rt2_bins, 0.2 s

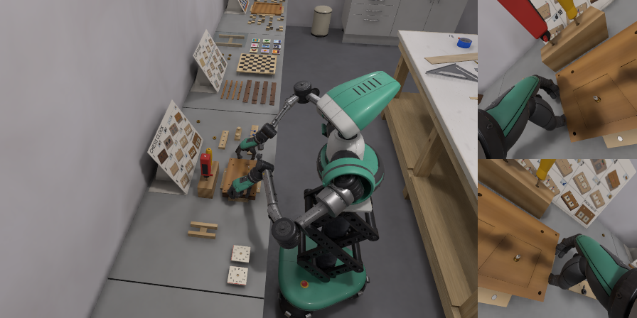R 466 -180 909, 1 -1 -100, 99 -12 1, 45, tips 15 17 124, 24 77 126, 7 77 125, -10 40 66, -21 39 60. L 465 78 907, 0 3 -100, -99 -14 0, 45, tips 15 -17 124, 24 -77 126, 6 -77 125, -10 -40 66, -21 -39 60. Base. Camera 334 1166 2155, 9 -73 -68, -99 -13 1

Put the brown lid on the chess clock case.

0 128 128 125 128 128 128 129 128 128 128 128 128 128 128 128 128 128 128 128 128 128 128 128 128 125 128 128 128 133 128 128 128 128 128 128 128 128 128 128 128 128 128 128 128 128 128 128
